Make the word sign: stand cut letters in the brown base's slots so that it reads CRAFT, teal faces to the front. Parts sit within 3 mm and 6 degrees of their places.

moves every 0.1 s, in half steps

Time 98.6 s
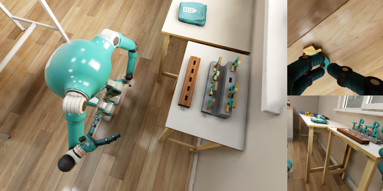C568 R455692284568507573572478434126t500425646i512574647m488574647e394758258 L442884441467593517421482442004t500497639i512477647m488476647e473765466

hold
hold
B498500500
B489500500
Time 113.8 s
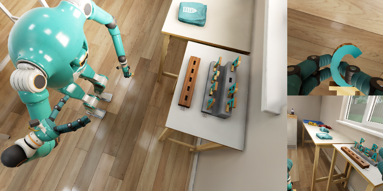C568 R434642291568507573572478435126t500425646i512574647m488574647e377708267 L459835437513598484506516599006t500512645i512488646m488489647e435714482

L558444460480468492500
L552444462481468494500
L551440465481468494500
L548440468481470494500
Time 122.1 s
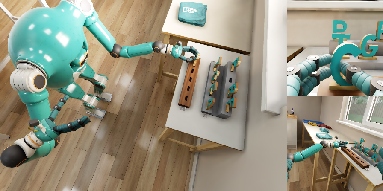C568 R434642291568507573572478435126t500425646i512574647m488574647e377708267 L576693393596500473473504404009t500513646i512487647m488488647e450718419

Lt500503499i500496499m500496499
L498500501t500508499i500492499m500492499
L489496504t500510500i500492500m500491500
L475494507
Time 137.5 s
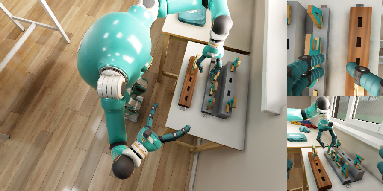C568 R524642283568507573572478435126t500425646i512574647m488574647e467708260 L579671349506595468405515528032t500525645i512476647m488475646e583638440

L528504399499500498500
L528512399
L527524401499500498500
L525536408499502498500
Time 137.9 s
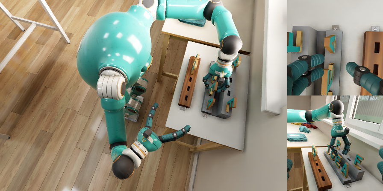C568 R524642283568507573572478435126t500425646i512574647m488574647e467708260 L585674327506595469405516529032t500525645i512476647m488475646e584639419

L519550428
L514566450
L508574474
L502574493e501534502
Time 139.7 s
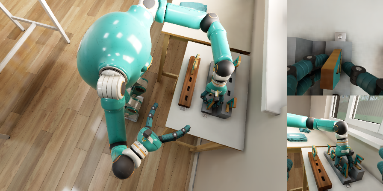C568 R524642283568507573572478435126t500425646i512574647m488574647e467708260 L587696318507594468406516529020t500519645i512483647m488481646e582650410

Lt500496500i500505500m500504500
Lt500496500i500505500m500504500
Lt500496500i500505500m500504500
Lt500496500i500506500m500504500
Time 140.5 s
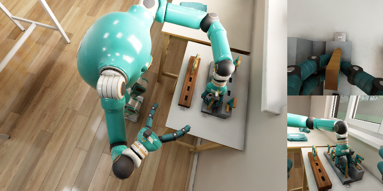C568 R524642283568507573572478435126t500425646i512574647m488574647e467708260 L587695318507594468406516529010t500516646i512489647m488489647e582649410

L494448506t500481492i500514495m500509496
L485438518t500482492i500514494m500511495
L468440541501500502500
L453452565i500515494
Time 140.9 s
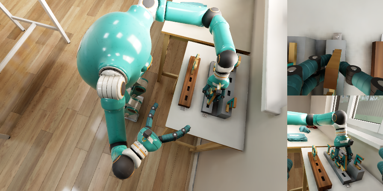C568 R524642283568507573572478435126t500425646i512574647m488574647e467708260 L583683322506595468406516529007t500513645i512490647m488489646e583644414

L453470582501500502500e509482573
L454492591501500504500
L457512594
L461526592501500504500
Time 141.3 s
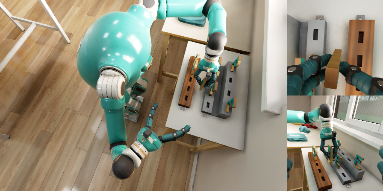C568 R524642283568507573572478435126t500425646i512574647m488574647e467708260 L573680341506595468405515529007t500513645i512490647m488489646e584642431

L467534582
L474538564501502504500
L483534542
L490528525503500501500
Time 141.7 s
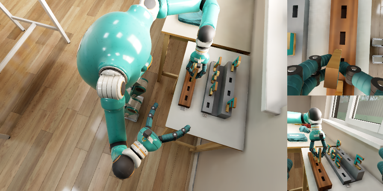C568 R524642283568507573572478435126t500425646i512574647m488574647e467708260 L567687356504595468405514529007t500513645i512490647m488489646e583647445

L495518510
L499510503
hold
L500502500
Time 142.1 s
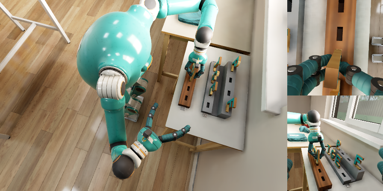C568 R524642283568507573572478435126t500425646i512574647m488574647e467708260 L567690357504595469405513529007t500513645i512490647m488489646e583648446

hold
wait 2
L501502502497496503500
L503504503496492506500
L503508503
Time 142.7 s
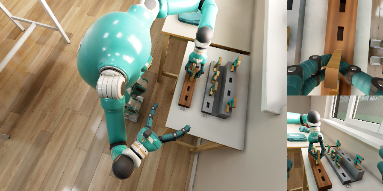C568 R524642283568507573572478435126t500425646i512574647m488574647e467708260 L567691358502595468404511526007t500513645i512490647m488489646e582649447

L501510502
L500510500
L500510500
L500510500
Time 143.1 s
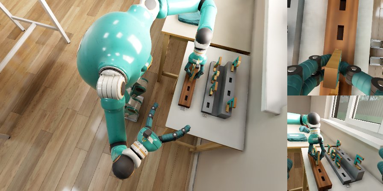C568 R524642283568507573572478435126t500425646i512574647m488574647e467708260 L567693358502595468404511526007t500513645i512490647m488489646e582650448

L500510500
L500510500
L500510500t500484493i500516493
L501510502
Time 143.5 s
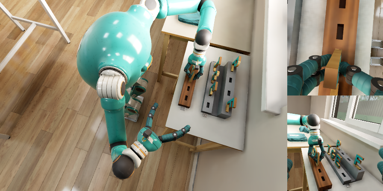C568 R524642283568507573572478435126t500425646i512574647m488574647e467708260 L567695358502595468404511526007t500513645i512490647m488489646e582651448

L501510502
hold
hold
L500502500
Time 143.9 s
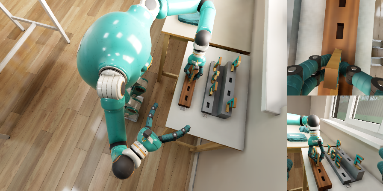C568 R524642283568507573572478435126t500425646i512574647m488574647e467708260 L567696358502595468404511526007t500513645i512490647m488489646e582652448

hold
Lt500488495i500512495m500508497
Lt500496498i500504498m500503499
L501504502t500501500i500499500m500499500
Lt500502500i500498500m500498500
Lt500503500i500497500m500497500
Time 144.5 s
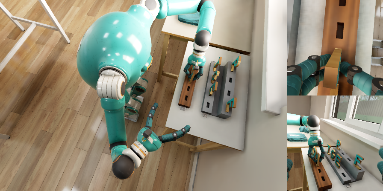C568 R524642283568507573572478435126t500425646i512574647m488574647e467708260 L567696358502595468404511526010t500515645i512488647m488487646e582652448

Lt500504500i500496500m500496500
L499496498t500510500i500488500m500489500
L499476498m500491500
L500452500m500493500
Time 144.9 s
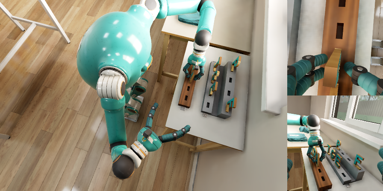C568 R524642283568507573572478435126t500425646i512574647m488574647e467708260 L567694358502595468404511526028t500524645i512479647m488479646e582651448

L502426499e503450497
L504406494499502498500
L518404479
L535414460501502496500
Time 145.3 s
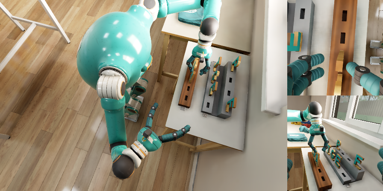C568 R524642283568507573572477435126t500425646i512574647m488574647e467708260 L569676356503594467404512527033t500526645i512475647m488476646e583640445

L552436443
L563454431501500496500
L569468425
L571480424499502496500
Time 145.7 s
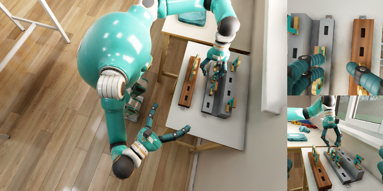C568 R524642283568507573572478435126t500425646i512574647m488574647e467708260 L582665342505595468405514527033t500526645i512475647m488476646e584635430

L574490421500502494500
L574498421
L574510421499500496500
L571520424498502494500
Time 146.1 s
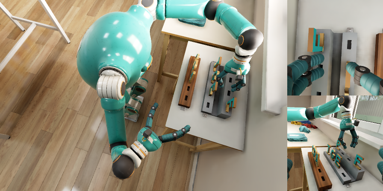C568 R524642283568507573572478435126t500425646i512574647m488574647e467708260 L598664324506594468406516529033t500526645i512475647m488476646e582634412

L560536436
L546544450501500496500
L528542471e490512472
L511534488499500496500e499510498
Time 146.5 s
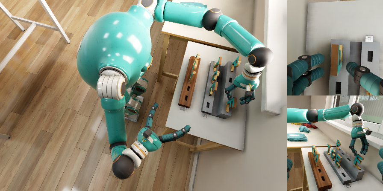C568 R524642283568507573572478435126t500425646i512574647m488574647e467708260 L608672313508595468406518530033t500526645i512475647m488476646e578636399

L504522499
L501512502
L500506500
hold
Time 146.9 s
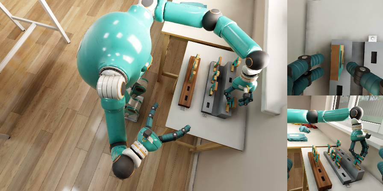C568 R524642283568507573572478435126t500425646i512574647m488574647e467708260 L608675313509594468406519529033t500526645i512475647m488476646e579637400

hold
hold
L501500502498500501500t500495500i500506499m500504500
L501502502
Lt500495500i500506499m500504500
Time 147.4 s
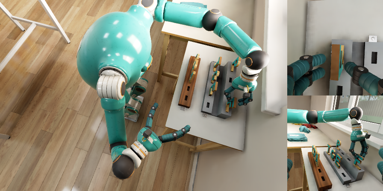C568 R524642283568507573572478435126t500425646i512574647m488574647e467708260 L608676313509594467406519529026t500522645i512479647m488478646e579638401

L499500498t500495500i500505500m500504500
Lt500495500i500504500m500504500
Lt500495500i500504500m500504500
Lt500495500i500505500m500504500
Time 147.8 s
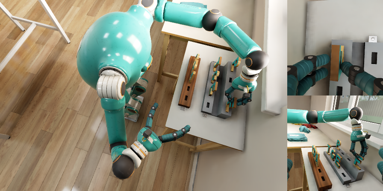C568 R524642283568507573572478435126t500425646i512574647m488574647e467708260 L608676313509594467406519529016t500516645i512484646m488483646e579638401

Lt500495500m500504500
Lt500495500i500504500m500504500
Lt500501500i500499500m500504500
Lt500499499i500501499m500499500
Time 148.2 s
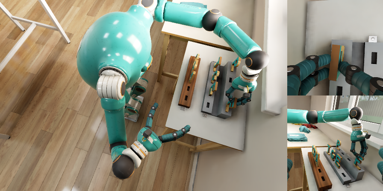C568 R524642283568507573572478435126t500425646i512574647m488574647e467708260 L608676313509594467406519529010t500514646i512486647m488486647e579638401

L500498500t500492497i500506498m500504499
L500484500t500485494i500511496m500508497
L498468501t500482492i500514495m500513495
L489454506
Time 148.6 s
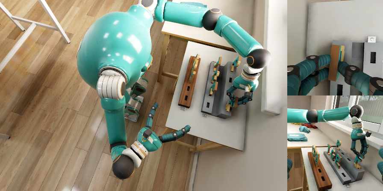C568 R524642283568507573572478435126t500425646i512574647m488574647e467708260 L608672313509594467406519529007t500511645i512487646m488487646e579636400

L475446513i500514494
L449452529501500502500
L424466542
L414486552501500502500e516496562
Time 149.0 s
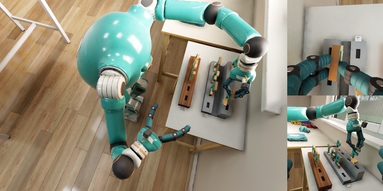C568 R524642283568507573572478435126t500425646i512574647m488574647e467708260 L597662319509594467406519529007t500511645i512488646m488487646e581632407

L414502558e514500565
L417518559501500504500
L417528559
L421538558501500504500
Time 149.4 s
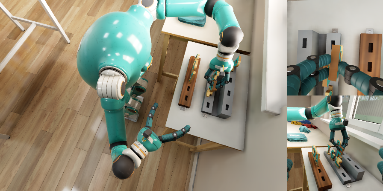C568 R524642283568507573572478435126t500425646i512574647m488574647e467708260 L579665332508594467406518529007t500511645i512488646m488487646e583634421

L428544555501500504500
L438546547
L452544538
L467538527
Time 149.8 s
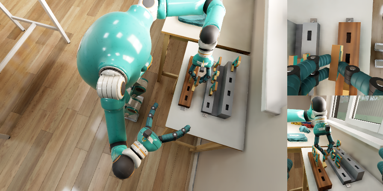C568 R524642283568507573572478435126t500425646i512574647m488574647e467708260 L565675343507594468406517529007t500511645i512488646m488487646e584639429

L481526513501500502500e501506515
L491516505e500502506
L498510501
hold
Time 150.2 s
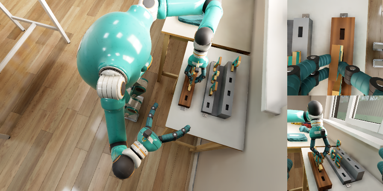C568 R524642283568507573572478435126t500425646i512574647m488574647e467708260 L563679344506595468406516529007t500511645i512488646m488487646e584641431

hold
hold
hold
L498502501503494501500
L497504503504488499500
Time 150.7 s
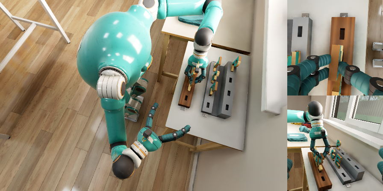C568 R524642283568507573572478435126t500425646i512574647m488574647e467708260 L563679345507595469405515527007t500511645i512488646m488487646e584641430

L499506503502490499500
L500508500i500513495m500513494
L500510500
L500510500
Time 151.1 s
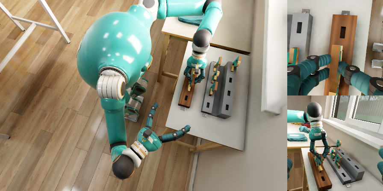C568 R524642283568507573572478435126t500425646i512574647m488574647e467708260 L562681345508595470404516523007t500511645i512488646m488487646e584641430

L500510500
L500510500
L500512500
L500512500
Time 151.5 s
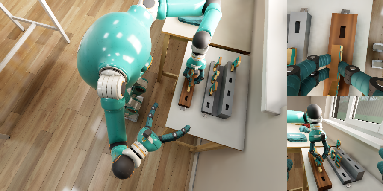C568 R524642283568507573572478435126t500425646i512574647m488574647e467708260 L562683345508595470404515523007t500511645i512488646m488487646e584643430

L500510500
L500508500
hold
L500502500
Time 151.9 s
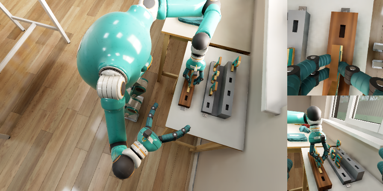C568 R524642283568507573572478435126t500425646i512574647m488574647e467708260 L562685345508595470404516523007t500511645i512488646m488487646e585644430

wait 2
Lt500488494i500510496m500509496
L500502500t500496498i500503499m500503499
Lt500501500i500499500m500499500
Lt500502500i500498500m500498500
Lt500503500i500497500m500497500
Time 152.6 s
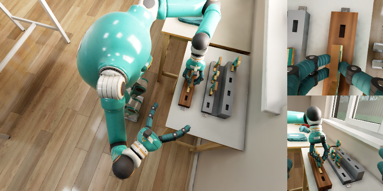C568 R524642283568507573572478435126t500425646i512574647m488574647e467708260 L562685345508595470404516523010t500513645i512486647m488485646e585644430

L500498500t500504500i500496500m500496500
L503480501t500512500i500490500m500490500
L511460507t500510500i500492500m500492500
L534448524500502500500
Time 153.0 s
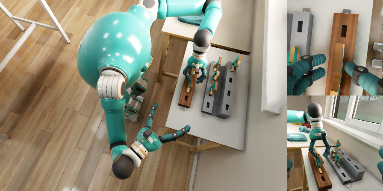C568 R524642283568507573572478435126t500425646i512574647m488574647e467708260 L564680346508595470404516524030t500524645i512477647m488477646e584642431

L557448541
L574464554500504500500t500501500i500499500
L581484561500504500500
L586500563500504500500
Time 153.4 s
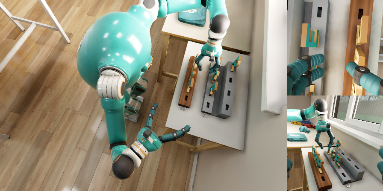C568 R524642283568507573572478435126t500425646i512574647m488574647e467708260 L580673358507595469405516526032t500525645i512476647m488476646e583639445

L586510563499504498500
L586520563e481508566
L583526560499502498500
L572530553500502500500
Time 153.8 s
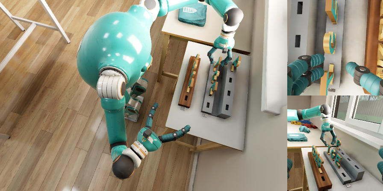C568 R524642283568507573572478435126t500425646i512574647m488574647e467708260 L599678371507595468405516528032t500525645i512476647m488476646e579642458

L558534543500502500500
L535534526
L517528511
L505520502
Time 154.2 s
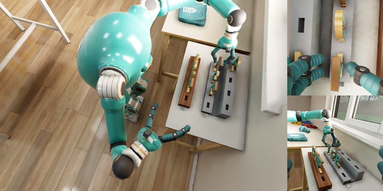C568 R524642283568507573572478435126t500425646i512574647m488574647e467708260 L605684376507595468406516529032t500525645i512476647m488476646e577645463

L500512500
hold
hold
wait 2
L498500501t500496500i500504500m500503500
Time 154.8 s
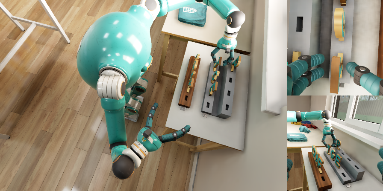C568 R524642283568507573572478435126t500425646i512574647m488574647e467708260 L605685376507595468406516529032t500525645i512476647m488476646e577646463

L498500501499502498500t500495500i500505500m500504500
Lt500495500i500505500
Lt500495500i500505500m500504500
Lt500495500i500505500m500504500
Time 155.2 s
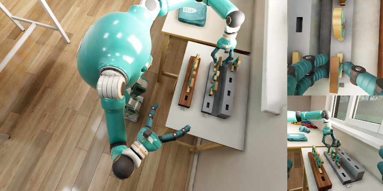C568 R524642283568507573572478435126t500425646i512574647m488574647e467708260 L605685376507594468406517530020t500519645i512482647m488481646e577646463

Lt500495500i500505500m500504500
Lt500495500i500505500m500504500
Lt500495500i500505500m500504500
Lt500495500i500505500m500504500
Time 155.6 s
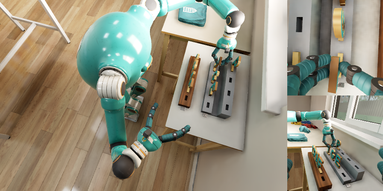C568 R524642283568507573572478435126t500425646i512574647m488574647e467708260 L605685376507594468406517529011t500514646i512486647m488485646e577646463

Lt500501500i500501500m500504501
Li500500499m500504500
L500498500t500495498i500505498m500501499
L500486500t500487495i500509496m500505497
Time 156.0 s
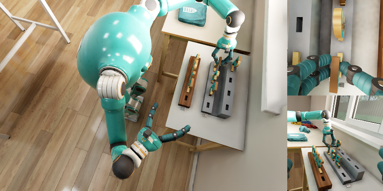C568 R524642283568507573572478435126t500425646i512574647m488574647e467708260 L605685376507595468406517530009t500514646i512487647m488487646e577646463

L500468500t500482492i500513495m500509496
L499450498t500482492i500515494m500511495
L497436497501500502500m500512495
L488422489
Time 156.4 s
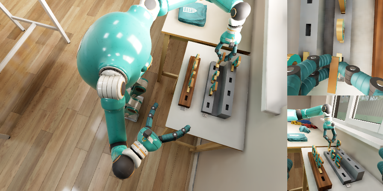C568 R524642283568507573572478435126t500425646i512574647m488574647e467708260 L605673376507595468406516529007t500511645i512488646m488487646e578642462

L476414481
L459424463e510460462
L447446447501500502500e512466456
L442472431
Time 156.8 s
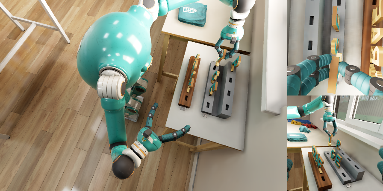C568 R524642283568507573572478435126t500425646i512574647m488574647e467708260 L595659366506595468406516529007t500511645i512488646m488487646e580634454

L441490423
L443506418501500502500
L445514416
L447520415
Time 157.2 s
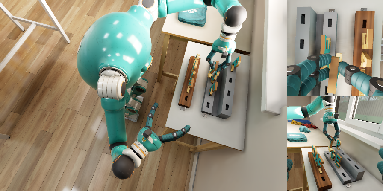C568 R524642283568507573572478435126t500425646i512574647m488574647e467708260 L583660348505595469406515530007t500511645i512488646m488487646e583632437

L450526418
L450532420499500503500e501504430
L449536422
L445542428
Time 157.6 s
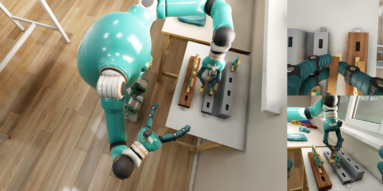C568 R524642283568507573572478435126t500425646i512574647m488574647e467708260 L572668331504595469405514529007t500511645i512488646m488487646e583633421

L442548438
L442548463
L449542488
L463530503
